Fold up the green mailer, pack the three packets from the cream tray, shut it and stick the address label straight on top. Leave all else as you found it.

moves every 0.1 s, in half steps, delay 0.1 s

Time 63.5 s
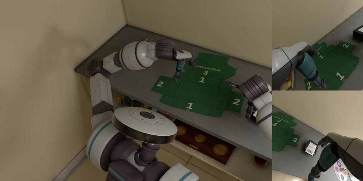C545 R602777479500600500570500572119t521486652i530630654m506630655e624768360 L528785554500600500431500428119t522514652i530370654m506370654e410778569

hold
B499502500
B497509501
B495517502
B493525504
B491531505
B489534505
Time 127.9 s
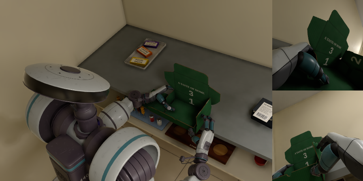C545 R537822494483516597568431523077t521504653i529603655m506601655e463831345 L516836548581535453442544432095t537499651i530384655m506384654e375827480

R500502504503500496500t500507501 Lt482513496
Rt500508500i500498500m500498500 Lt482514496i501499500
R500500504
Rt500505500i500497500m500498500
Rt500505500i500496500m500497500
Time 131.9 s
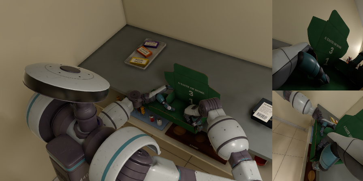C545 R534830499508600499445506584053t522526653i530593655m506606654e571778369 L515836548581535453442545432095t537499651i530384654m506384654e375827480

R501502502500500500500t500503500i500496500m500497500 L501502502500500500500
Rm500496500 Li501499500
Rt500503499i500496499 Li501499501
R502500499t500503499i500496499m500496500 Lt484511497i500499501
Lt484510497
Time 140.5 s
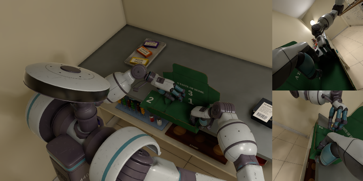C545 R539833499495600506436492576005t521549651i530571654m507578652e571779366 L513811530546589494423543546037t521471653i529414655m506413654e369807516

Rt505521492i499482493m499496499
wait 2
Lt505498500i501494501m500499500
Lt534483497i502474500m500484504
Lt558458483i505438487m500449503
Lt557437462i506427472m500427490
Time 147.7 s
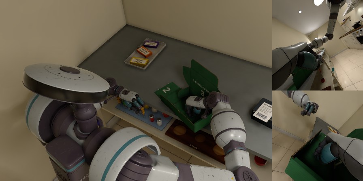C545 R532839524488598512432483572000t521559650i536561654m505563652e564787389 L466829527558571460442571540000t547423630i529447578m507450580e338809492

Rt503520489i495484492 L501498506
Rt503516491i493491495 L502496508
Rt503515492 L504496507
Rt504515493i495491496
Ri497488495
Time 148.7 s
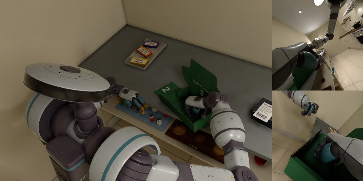C545 R532839525487598513433481571000t520564648i534557652m505564653e563788389 L466828529558571460442571540000t549422630i529449582m507451582e338809493

Rt502513492i497491496 Lt527466479i508424564m499444573
Rm500495498 Lt518459468i513381523m498372544
Rt501513492i497493497 Lt506469470i504404489m499372499
Lt498484482i499455478
Rt501512493i498494498 Lt494494495i497492494m501486490
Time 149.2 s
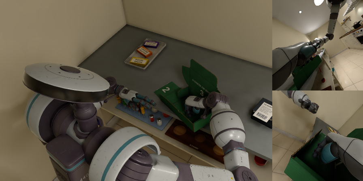C545 R531839525487598513433481571000t520564647i535555652m504564652e563788390 L466828528558571460442571540032t577375593i537330625m506315631e338809493

Rt500512493 Lt498502504i495513512m500511509
Lt497516512i489546529m499558524
Ri499495498 Lt490533515i490580530m500607499
Rt500512493 Lt476547509i495588514m502604457
Rt499512493 Lt461553495i500564499m503562443
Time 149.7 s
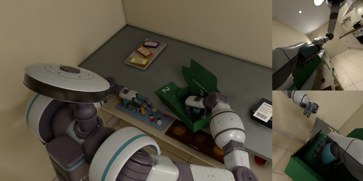C545 R532839525487598513433481571000t520563647i535555652m504564653e563788390 L466828528558571460442571540000t561405609i525409659m506428633e338809493

Ri500495498 Lt471537493i500530495m502518464
Rt499512492m500497499 Lt482521494i500508498
Lt488506494i499496500m500501493
Rt498509494i501497499m500498500 L505500509t490508497i499496500m500500495
Rt497503498i501501501m501500501 L512498545501498502500t490506497i499496499
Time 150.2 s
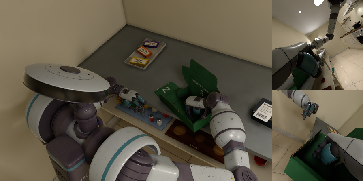C545 R532839525487598513433481571000t519563646i535554652m503563653e563788390 L466828529558571460442571540000t543439607i527446651m508445593e339809493

Rt496496501i502505502m501502502 L523494589502498504500t490507498i498492500
Rt496490503i502509503m500504503 L530492615502498504500t491506498i498493499
Rt496489504i502510503m500505503 L531492621502498504500t496504497i498494501
Rm499505503 L529494618503496505500t496502497i499499501
Ri502507502 L533492616t497500497i499499502
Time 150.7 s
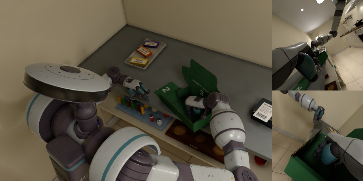C545 R532839525488598514432481571000t519561647i535558654m504564653e563788389 L473827554557573461440569540000t532447603i526437652m508445593e354807509

L542496607505496504500i500503500
Rt496490503 L557500597505496504500i500502500e580474567
L576508582505496504500t500499499i500502500e587476559
Rm499506504 L592514570503496505500t499499498i500498502
L603520560504494507500i500499501
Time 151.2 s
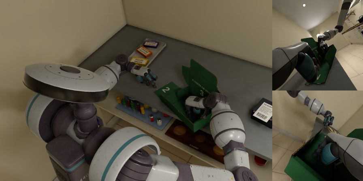C545 R532839525488598514432481571000t519561646i535559654m504564653e563788389 L490828578555575464436566540000t530445600i526437654m508445593e376801525

Rm498506504 L606520558505494506500i500502500
L605520556505494506500i500503499
Rm498507504 L604522554505494504500
L590524548505494504500
L573528537
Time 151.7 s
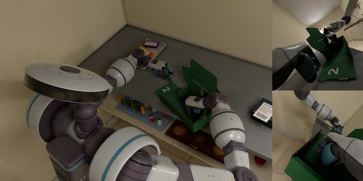C545 R532839525488598514432481571000t519560646i534559654m503563653e563788389 L515833591554578468433563539000t529445600i526440654m508445593e405792534

L545532522
L528536510
R501516497 L513540504
R501512497i502507502 L510534502
R499510498m498508505 L495522494
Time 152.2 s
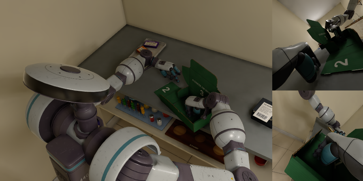C545 R532839525488598514432482571000t518560646i534559654m503563653e563788389 L520840593554578469432562539000t529445600i526440654m508445593e416788535

R498508496 L477510485
R496510493 L458504479501500502500e434532485
R493510490 L451504476i500502499
R493510490m498507503 L450504476
R493512490i500504501 L449506475
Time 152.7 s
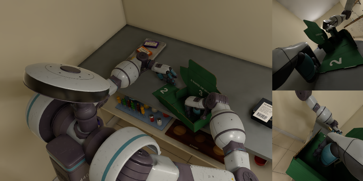C545 R531839524488598513432482571000t516552649i535561654m503567655e563788388 L511841588553579470432561540000t529445600i526441653m508445593e403795532

R494512489t502509497i499497499m500501500 L450504474i500501500
R494512489t504520493i498490495m501495498 L452504473i500500501
R494512489t505524491i498488494m502493497 L452506473i500502500
R494510489t505519493i497492495m502493497 L451506471i500502499
R494510489t505517493i497496497 L452506468
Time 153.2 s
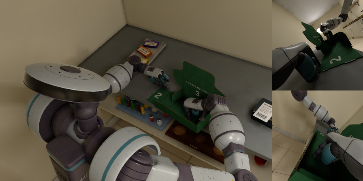C545 R529839522488598514432482571000t518563647i533552651m503567654e563789386 L498841581553579470432561540000t529445600i525438654m508445593e387801526

R497508490t505516494m502493497 L456502471
R506498499t505513494 L465482480i501505498
R520490508i497495497m503492497 L468462485497502499500e455496496
R534492518t504510496i497495498m502493497 L458456470497502495500e441500486
R541502524t502503499i498499500m502495498 L440468445495504494500i500501500e422510466
